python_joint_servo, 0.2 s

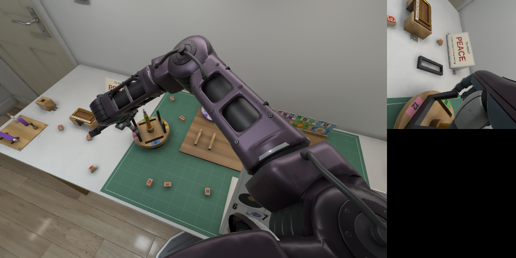R joints 93 5 -123 79 59 -68 84, 573 -7 917, -5 -30 -95, 100 -2 -5, 50, tips 13 -4 105, 13 80 106, 5 38 53, -8 36 47, -18 35 42. Torso joints 717. Base. Head -26 54. Camera 118 -33 1428, 53 -26 -81, -44 -90 0
arm.servo_j([1.622, 0.090, -2.150, 1.377, 1.031, -1.185, 1.466])
arm.gripper.move(0.050)
arm.move_thumb(0.013, -0.004, 0.105)
arm.move_index(0.013, 0.080, 0.106)
arm.move_middle(0.005, 0.038, 0.053)
arm.move_ring(-0.008, 0.036, 0.047)
arm.move_little(-0.018, 0.035, 0.042)
torso.move(0.717)
base.move(0.000, 0.000, 0.000)
head.move(-0.451, 0.940)

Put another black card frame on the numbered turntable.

arm.servo_j([1.616, 0.089, -2.151, 1.371, 1.026, -1.182, 1.467])
arm.gripper.move(0.035)
arm.move_thumb(0.013, 0.009, 0.107)
arm.move_index(0.013, 0.068, 0.107)
head.move(-0.449, 0.939)
